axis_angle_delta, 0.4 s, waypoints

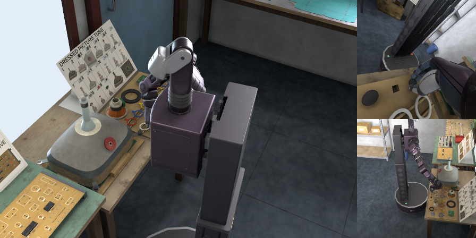R 264 -399 723, 0 0 -100, -50 86 0, 13, tips 13 25 105, 20 51 105, 6 51 105, -8 34 50, -18 33 45. Base. Camera -175 834 2067, 19 -69 -70, -96 -29 3

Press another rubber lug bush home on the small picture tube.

position: 0.0 0.5 2.9; rotation: 0.03 0.01 -1.00 1.5; gripper: 0.0; thumb: 0.2 1.5 -0.5; index: -0.1 -0.7 -0.2; middle: 0.0 -0.6 -0.2; ring: 0.0 0.1 -0.2; little: 0.0 0.1 -0.2
base: 0.0 0.0 0.0
